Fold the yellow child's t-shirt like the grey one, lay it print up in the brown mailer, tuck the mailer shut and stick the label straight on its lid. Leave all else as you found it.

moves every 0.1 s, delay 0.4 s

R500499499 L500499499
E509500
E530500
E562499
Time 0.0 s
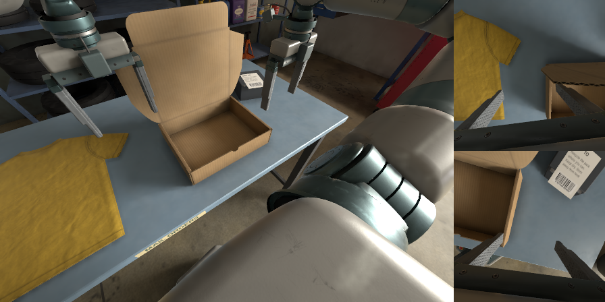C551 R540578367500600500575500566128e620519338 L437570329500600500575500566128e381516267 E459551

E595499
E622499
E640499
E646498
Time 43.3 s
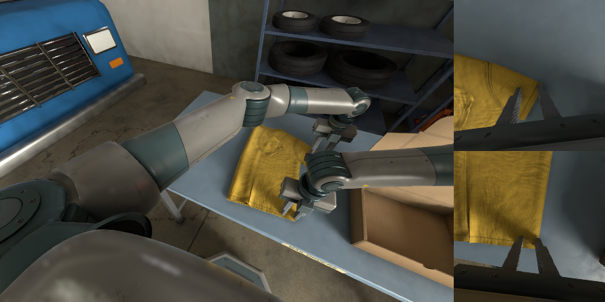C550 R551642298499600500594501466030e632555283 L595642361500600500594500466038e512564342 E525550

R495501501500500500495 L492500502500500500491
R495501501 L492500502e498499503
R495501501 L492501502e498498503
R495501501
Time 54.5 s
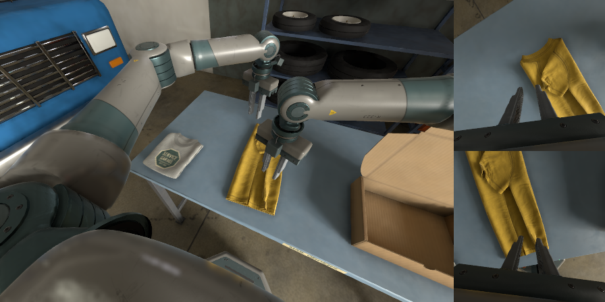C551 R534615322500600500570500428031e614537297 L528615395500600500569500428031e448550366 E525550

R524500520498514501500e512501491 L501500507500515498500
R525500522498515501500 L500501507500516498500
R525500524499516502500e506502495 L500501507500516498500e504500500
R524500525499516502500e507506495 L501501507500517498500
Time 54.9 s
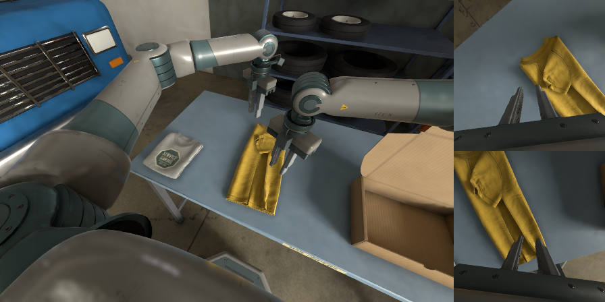C551 R541615327498600499560500420031e619539293 L528615398502600499559499419031e448550366 E525550

R523501527499517502500e506507496 L502501507500517498500
R523501529499517502500 L502502506500518498500
R522501531499517502500 L502504506500518498500
R521502532498517502500 L502504505500518498500
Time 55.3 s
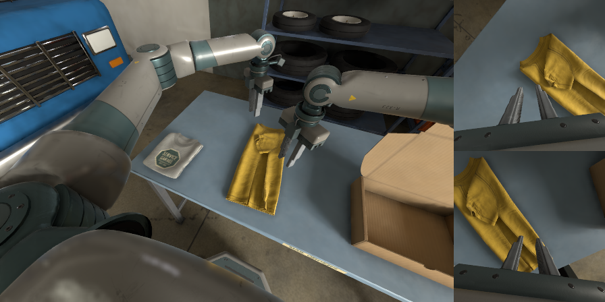C551 R550615336495600497543499410031e623539290 L529616401504600498541497409031e449550365 E525550

R519502533498517502500 L502504505500518498500
R518502534499517502500 L502504505500518497500
R518502535499517502500 L502505504500518497500
R517503535499517502500 L502506504500518498500
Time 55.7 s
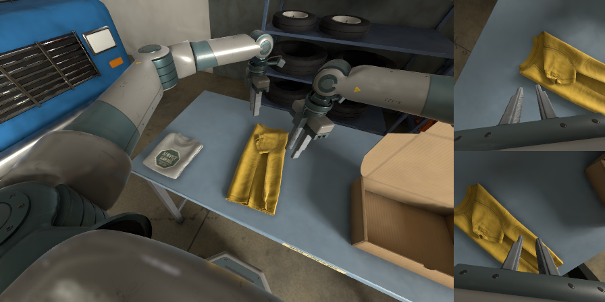C551 R558616346492600496524498403031e624542290 L529617403506600497521496402031e450552365 E525550

R516505536499517501500 L502507503500518498500
R514507536500516500500 L502507503500518498500
R512510537501515499500 L502507502500517498500
R508513538501514499500 L502506502500516498500
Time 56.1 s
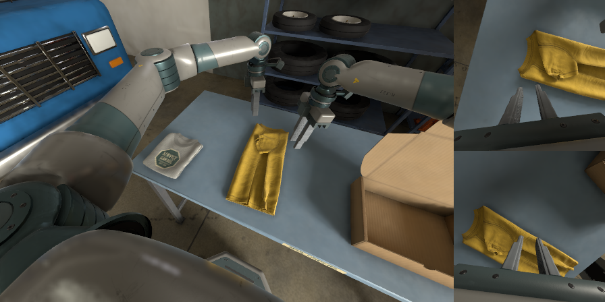C551 R563617357489599495507496400031e622544291 L530619405508600495502495400031e450553365 E525550

R506515538501513500500 L501507502500515498500
R504517537501512500500 L502507501500514498500
R502518536501512500500 L505510499500511499500
R501518535501511499500 L511512496500507499500
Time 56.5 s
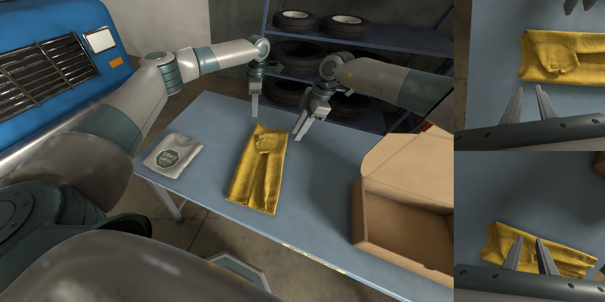C551 R568620369487599496489495401031e617546295 L531621406509599493482495402031e452555365 E525550

R500516532501510499500 L518516493e519507497
R500515528501509499500 L521518491
R500509519 L517514492
L510507494
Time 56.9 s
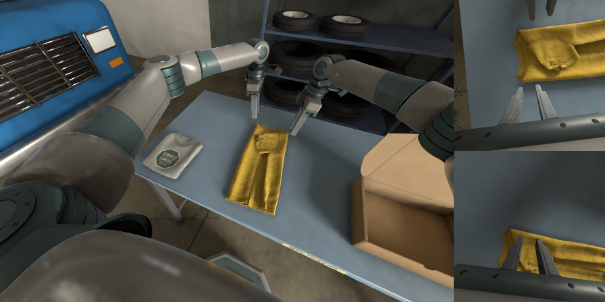C551 R569626384487599498473495404031e604552303 L532625407510599491466495406031e455558365 E525550

R500501502501501500500
hold
hold
hold
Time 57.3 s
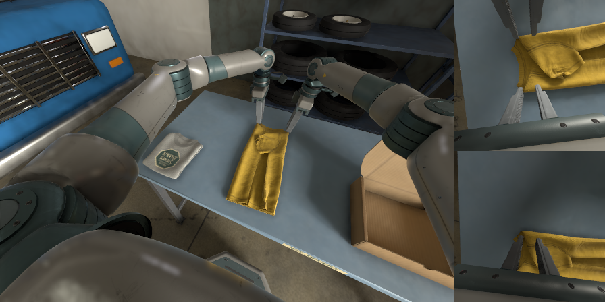C551 R569630391487599499466495406031e595555307 L538630405510599491465495406031e459559364 E525550

hold
R500498497
hold
R500498497
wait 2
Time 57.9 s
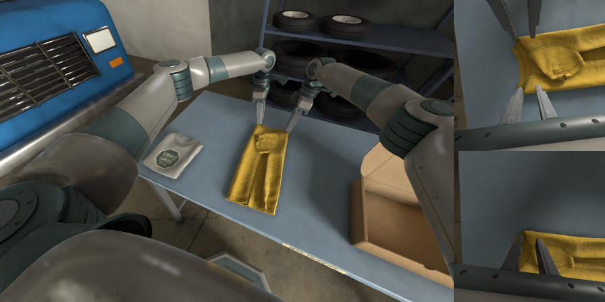C551 R569631392487599500465495406031e593555308 L538631405510599491465495406031e459560364 E525550

R499507498 L500507499
R499516497 L500516499
R499523497 L500523499
R500523498 L500523500
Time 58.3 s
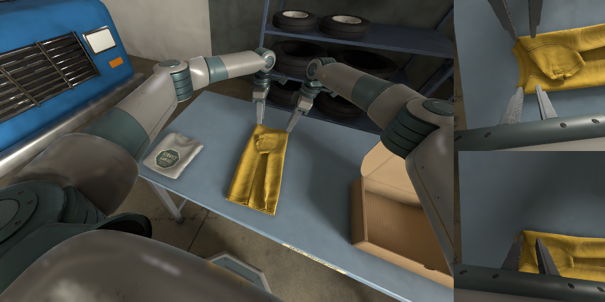C551 R569631391487599500465495406031e594555308 L538631405510599491465495406031e459560364 E525550

R500518498 L500519499
R500513498 L500513499
R500508498 L500508499
R499506498 L500506499
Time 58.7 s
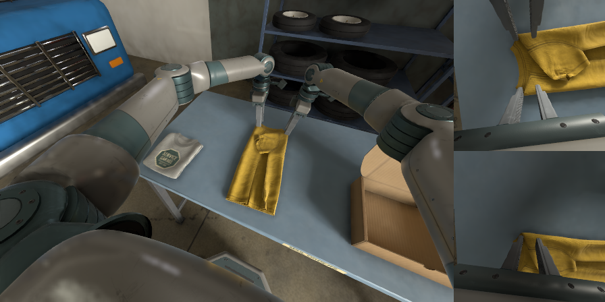C551 R569636391487599500465495406031e594558308 L538636405510599491465495406031e460562364 E525550

R500504498 L500504498
hold
R500501498
hold
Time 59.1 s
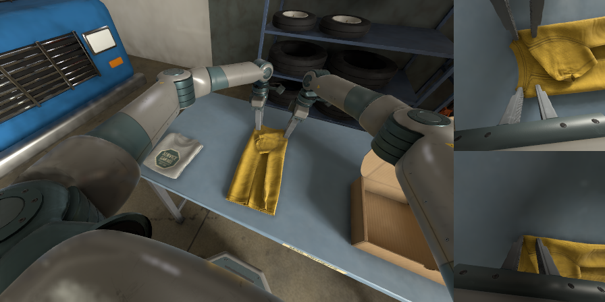C551 R569641391487599500465495406031e593561308 L538641405510599491465495406031e460566363 E525550

hold
R499501496 L499501497
R499501495500500500490 L499501496500501500491
R498501494500500500490 L498501494
R498501493500500500490 L498500494500500500492
R498501493 L498501494
R498501492500500500492 L498501494500500500494
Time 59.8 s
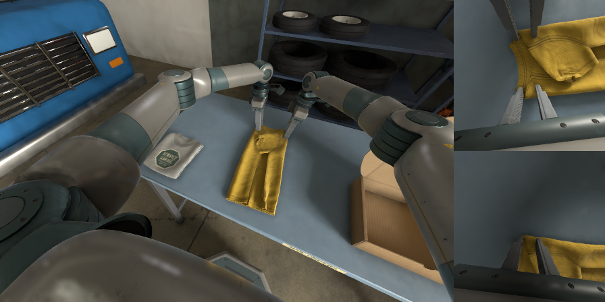C551 R569641391487599500465495406031e593561308 L538641405510599491465495406031e461566364 E525550

R498501492 L498501493
R499501493 L498501494
L498501495
R500501496
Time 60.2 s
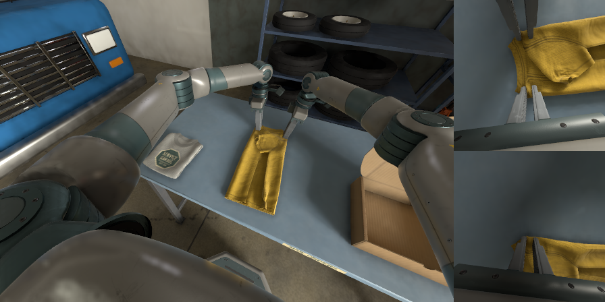C551 R568641390487599500465496406016e595561307 L538641404510599491465495406014e459566364 E525550

hold
R500501497500500500495 L499501498500500500495
hold
hold
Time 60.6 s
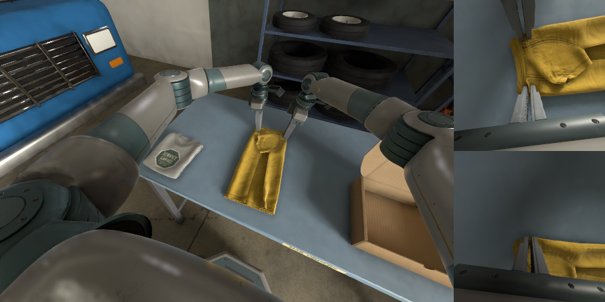C551 R567641389487599500465496406007e597561306 L537641402510599491465495407007e458566364 E525550

hold
R501501498
hold
hold
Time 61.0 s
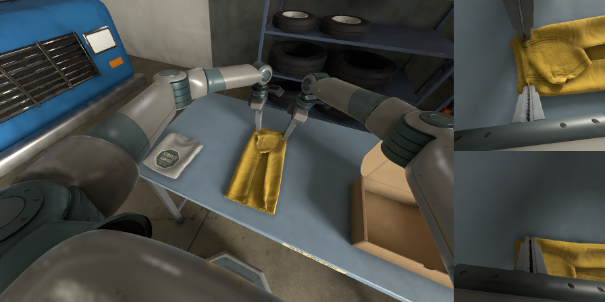C551 R567641388487599500465496406003e597561306 L537641402510599491465495407003e457567364 E525550

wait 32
R501492497501500499500 L499492498502500500500
R500483496503500498500 L499483497504500499500
R499474494505500498500 L498474496506500498500e486486503
R498468492506500498500 L497469493506500498500e484482503
R497467489506501498500 L496466489506500498500
R496466486507500498500 L495466486507500498500
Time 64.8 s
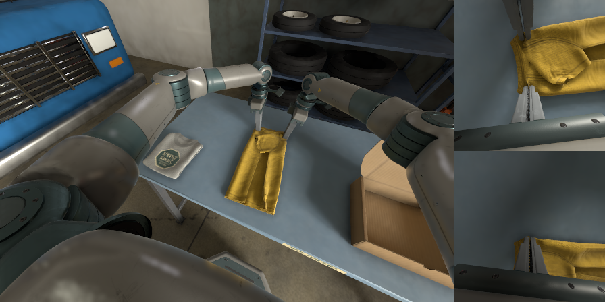C551 R567640388487599501465496406003e598561306 L537640401511599492465496407003e457566364 E525550

R494467483507500498500e523473486 L494467483507500497500
R493467480508500497500e523472485 L493467480507500497500
R492468477508500497500 L492468477507500497500
R491470475508500497500 L491469477508500497500
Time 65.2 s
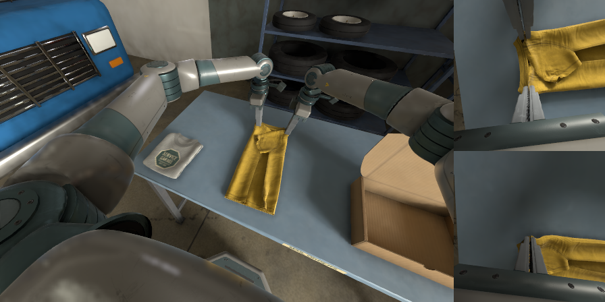C551 R567631386490599508465504406003e605554303 L536631399513599499465504406003e450561365 E525550

R492472475507500498500 L491472476508500497500
R492473475507500498500 L491473476508500497500
R492475476507500497500 L491475476507500497500
R492476476507500497500 L492476476507500498500
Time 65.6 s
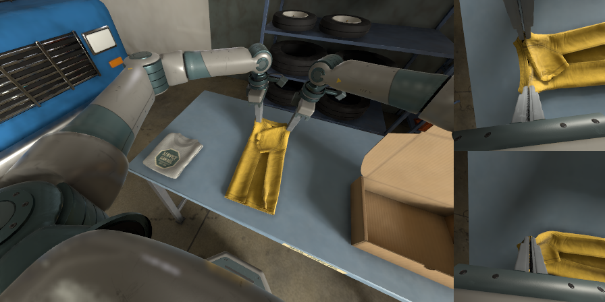C551 R564620379494598517465514407003e614544297 L534620393516598508465514407003e442555365 E525550

R492478478507500497500 L492478478507500498500
R493479479506500498500 L493479479507500498500
R493481480506500498500 L493482481506500498500e490488498
R494484482505500498500 L494483483505500498500e492489498
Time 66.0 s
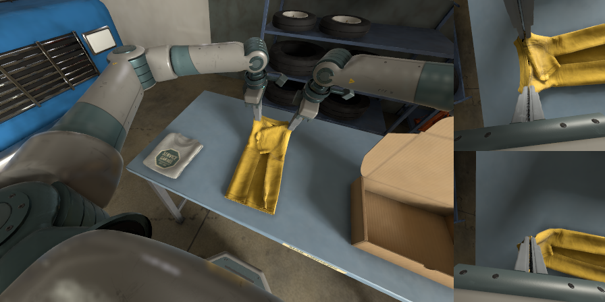C551 R561611372497597526466523409003e620537292 L531611386520596517466523409003e434551365 E525550

R496489488 L496489488
R498494493 L498494493
hold
hold
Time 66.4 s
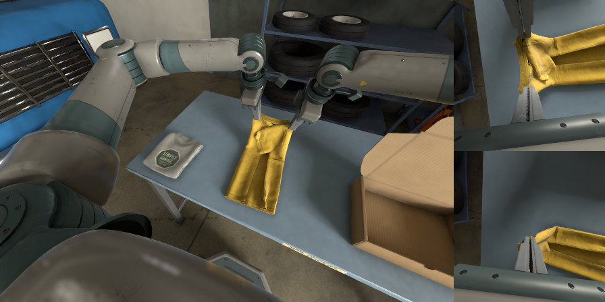C551 R559604365499594533467531411003e623531288 L528604379522594525467532411003e429547364 E525550

hold
hold
hold
hold
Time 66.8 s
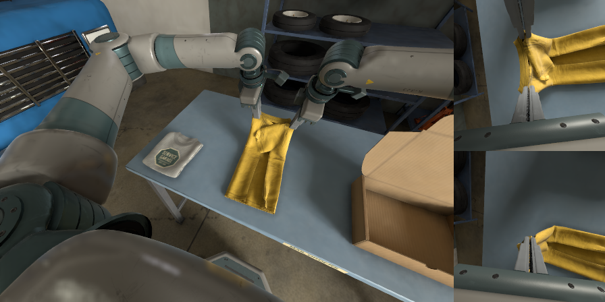C551 R558601363500594535467533412003e624528287 L528601377523594526467533412003e428544364 E525550

R500499499
B492499500
B478498500
B463497500
B452497500
L498496495 B446496500
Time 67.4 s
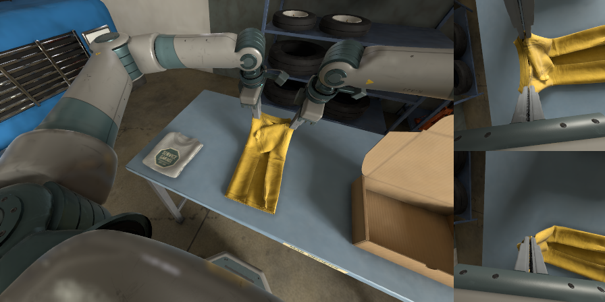C551 R558601363500594535467533412003e624528287 L528601377523594526467533412003e428544364 E525550

R500499499501500500500 B446496500
B453496500
B466497500
B482499500
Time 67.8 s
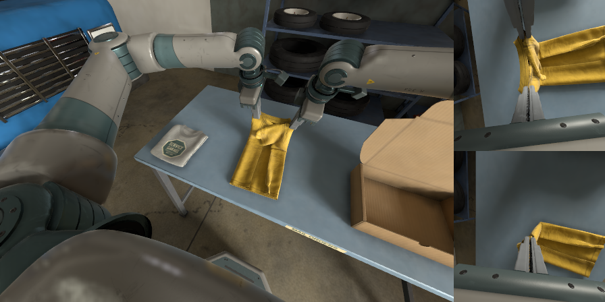C551 R558601362500594535467533412003e625528289 L527601376523594527467533412003e428544366 E525550

hold
hold
hold
hold
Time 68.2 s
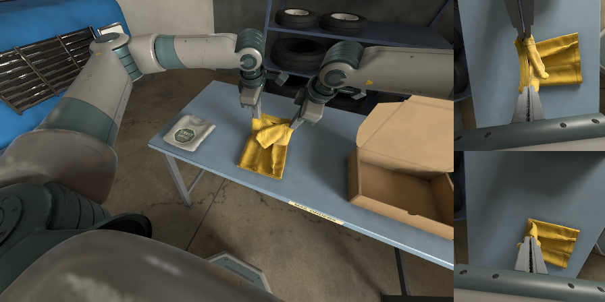C550 R558601364500593536467534412003e625529290 L528601378523593527467534412003e429544367 E525550

hold
hold
hold
hold
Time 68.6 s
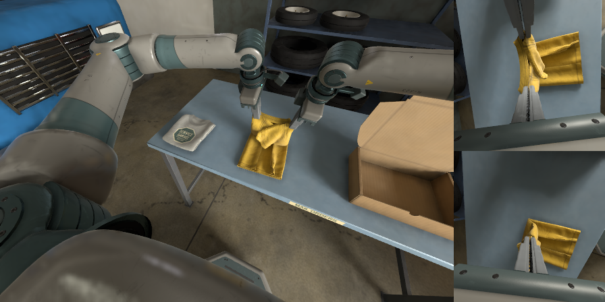C551 R558602363500594535467533412003e624528286 L527602377523594526467533411003e428544363 E525550

hold
hold
hold
hold
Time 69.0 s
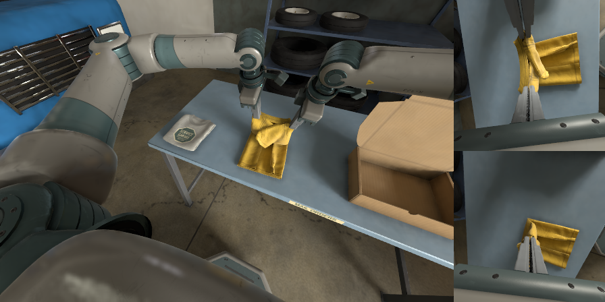C551 R558601363500594535467533412003e624528287 L528601377523594526467533412003e428544364 E525550

hold
hold
hold
hold
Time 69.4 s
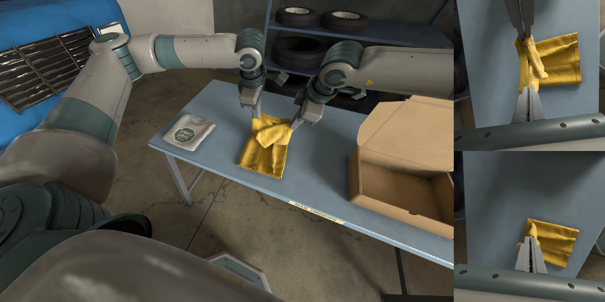C551 R558601363500594535467533412003e624528287 L527601377523594526467533412003e428544364 E525550

R499501495502500499500 L499501495502500499500
R497503491503500499500 L497503491503500499500
R496506487504500498500 L495505487505500499500
R495507485505500498500 L494506485505500498500
R495509485506500498500 L494508484506500498500
R494510484506500498500 L494510483506500498500
R494512484506500498500 L494511483506500498500
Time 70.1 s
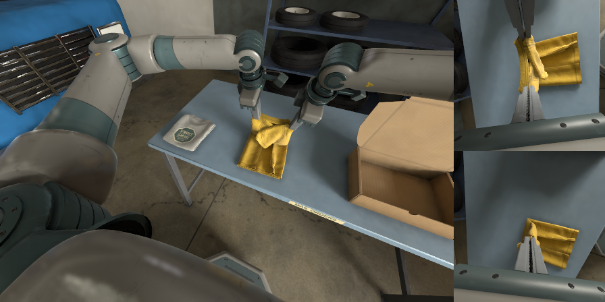C551 R558602362501593537467535412003e625528286 L527602376524593528467535412003e427545364 E525550

R494514483506500498500 L494512482506500498500
R494515483506500498500 L493514482506500498500
R493516483507500498500 L493515482507500497500
R493516483507500497500 L494516482507500497500
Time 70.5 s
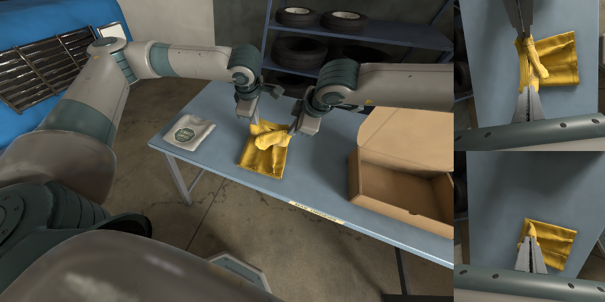C551 R556605358503591542468541414003e626529286 L525605371526591534468541415003e425547363 E525550

R494518483507500497500 L494518482507500497500
R494519484507500497500e495516507 L494519483507500498500
R495520485507501497500e497518507 L494520484507500498500
R495521486508500497500e494520508 L494521485507500498500
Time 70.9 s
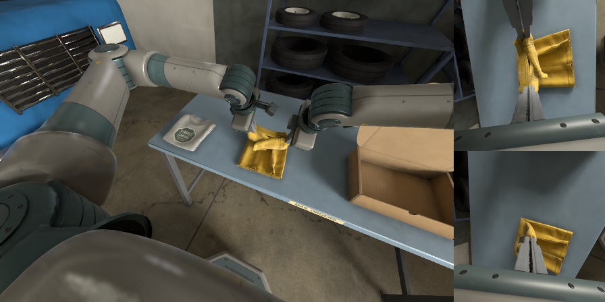C551 R554610352505587549469548418003e626533286 L523610366528587540469548418003e423550363 E525550

R495521487508500497500 L494522486507500497500
R495521488507500498500 L495521487507500497500
R496521489507500498500 L496521487507500497500
R497521491507500498500 L496521488507500498500
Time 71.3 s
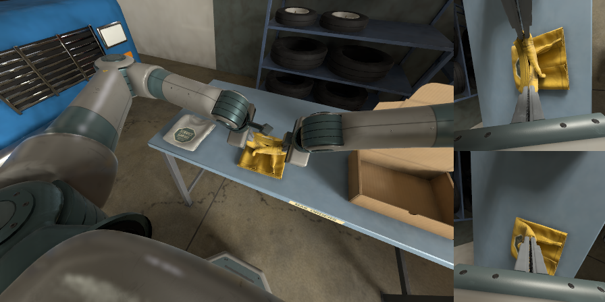C551 R552617347508583556471555422003e625538288 L521616360531583547471555422003e424557363 E525550

R497521491506500497500 L497521490507500498500
R497520493506500498500 L497520492506500498500e503521497
R498519494506500498500 L497519493506500498500
R499517495505500498500 L498518494505500498500
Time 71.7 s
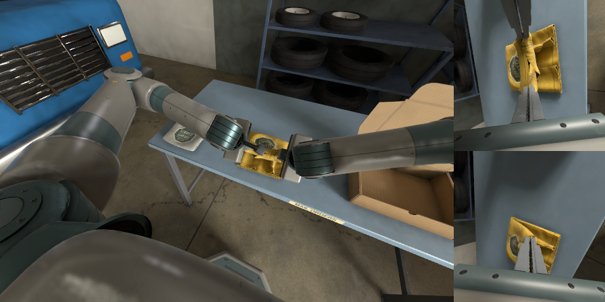C551 R550624344510577562473562427003e623546291 L519624356533578553473562427003e424565363 E525550

R499515495505500498500 L499516495505500498500
R499509496e495510503 L499511496
R499505497
R500501499
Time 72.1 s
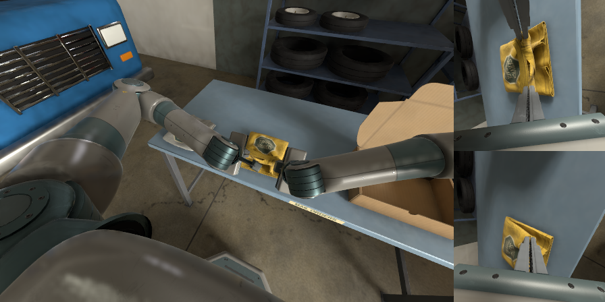C551 R549631342512573568474568432003e621555293 L518631354535573559474568431003e426573361 E525550

hold
hold
hold
hold
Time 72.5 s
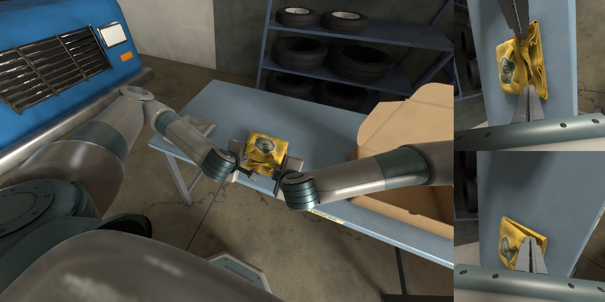C551 R549635340513569571476571435003e620559294 L518635352536570562475571434003e426578360 E525550

hold
R501499500
L500500500
hold
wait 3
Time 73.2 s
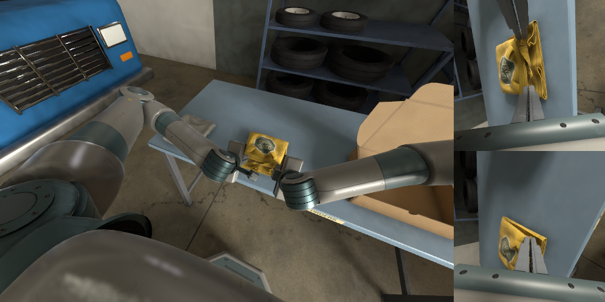C551 R549635341513569571476571434003e620559294 L518635352536570562475571434003e426578360 E525550

L500499499
R500499499499500500511 L500498499500500500511
R500498499 L500498499499500501500
R500497499498500501500 L500497499498500501500
R499496499498500501500 L500496499497500501500
R499497498496500502500 L500497498496500501500
R499498497494500502500 L499498497495500502500
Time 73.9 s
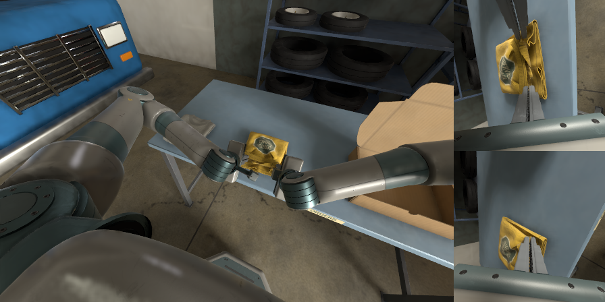C551 R549635341513570570476571434014e620559294 L518635353536570562475571434014e426578360 E525550

R499499495492500503500 L499499495493500503500
R499500494491500504500 L498499494491500504500
R498499493489500504500 L498499492489500504500
R497499491488500505500 L497499490488500504500
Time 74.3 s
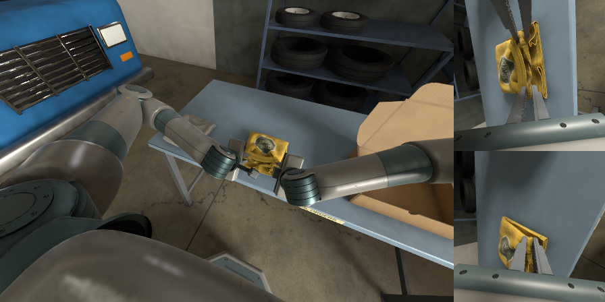C551 R549634341512572569475569432014e620557293 L518635352536572560475569432014e425576361 E525550

R495499489487500505500 L496499488487500505500
R495499486487500505500 L495498487486500505500
R495498485486500505500 L495498486486500506500
R495497485486500505500e505486496 L495497485486500506500e498483503
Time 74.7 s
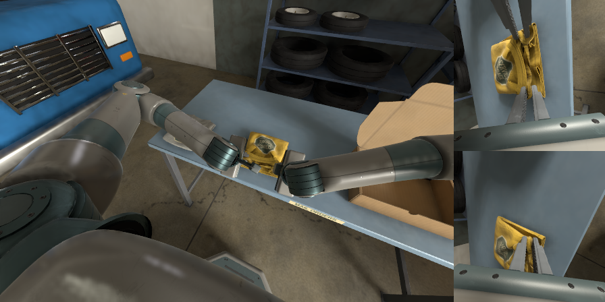C551 R549635339510579561472561426014e622554292 L517635351533579553472561426014e425573361 E525550

R496494487486500506500e505484496 L496494486486500506500e500488502
R496490489485500506500 L496490489485500505500e497482501
R497484491485500506500 L497485491485500505500e498479501
R497479492485500506500 L498479493485500505500
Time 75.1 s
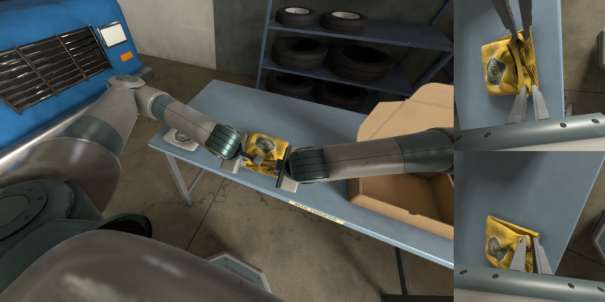C551 R547634335505587548469547417014e624551291 L515634347528588540469547417014e424569362 E525550

R498475495486500505500 L499475494486500505500
R499474496487500505500 L499474496486500505500
R501473501487500505500 L501473500487500505500
R503473506488500505500 L503473506488500505500
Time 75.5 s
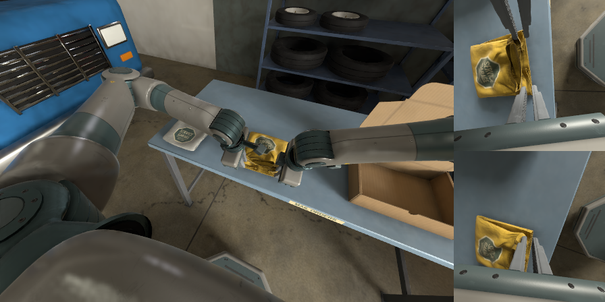C551 R546631331499595530466528410014e626543289 L514631343521595522466528410014e423561363 E525550

R505473512489500504500 L505472511489500504500
R505474514490500504500 L506473514490500504500
R504478512492500503500 L505478512492500503500
L504487507
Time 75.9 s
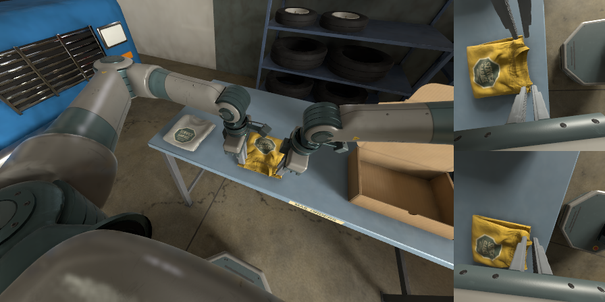C551 R546624331494598517465514407014e626539288 L514624343516598508466514407014e422556363 E525550

R501494502
hold
hold
L500499499
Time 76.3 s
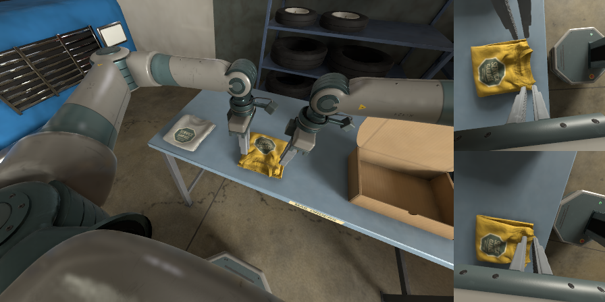C551 R547616335489599505465501406014e626536287 L515616347512599496465501406014e424551363 E525550

hold
hold
R501500499
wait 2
L502498505499501501505
L505498512498501503510
L508497518498501504500
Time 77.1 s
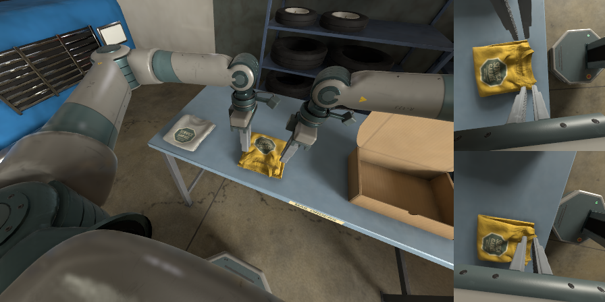C551 R547614336489599503465499406014e625536288 L516614348511599495465499406014e425550363 E525550

L509497521497501505507
L510497522497501505500
L510497524497501506507
L511498524497501506500
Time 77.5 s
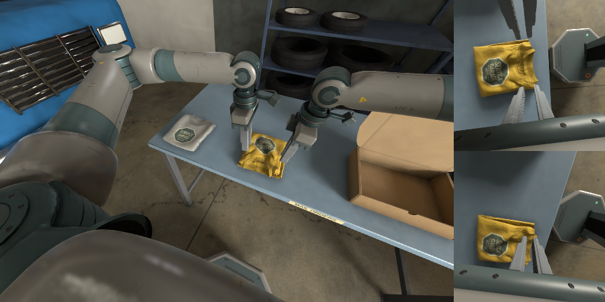C551 R548615336489599503465499406014e626536288 L517614350509599493464497407024e426550364 E525550

L511498526497501506508
L511498526497501507500e530495502
R500499498500500500509 L512499526497501506500
R499499495501500498500 L515500525498500505500
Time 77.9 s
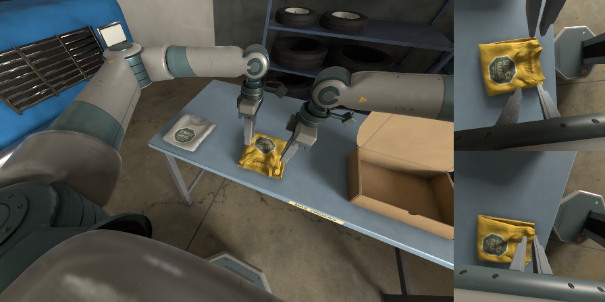C551 R547615336489599503465499406014e626536287 L520613359502599489464490407038e434549365 E525550

R497499492503501495518 L520501525
R495500490504501492500 L526503524
R493500491504501490508 L532505522
R491500495504501491500 L536507519
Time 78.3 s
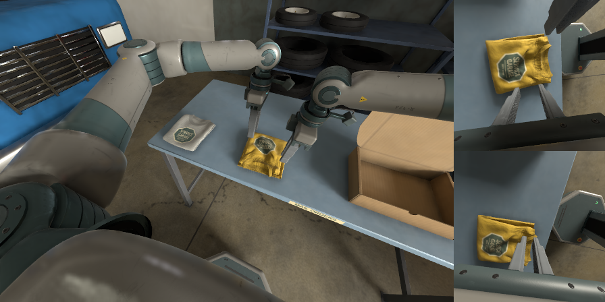C551 R547614336489599503465499406023e625535287 L524613367496599485464484408046e441548365 E525550

R489501500503501492500 L538509516
R482505508502501495500e473496519 L535511513
R474510515501501497500 L529513510
R468516520 L520514507
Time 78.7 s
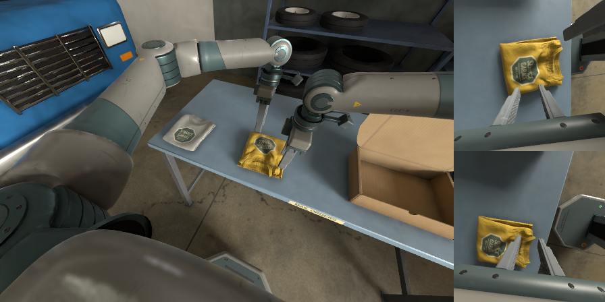C551 R546614333498600508464506407042e622532289 L533614376494598484464483408046e452549365 E525550

R467521521 L513515504
R474523517 L507517501
R483524510 L503520499e505510498
R492525504 L501522498e505510499
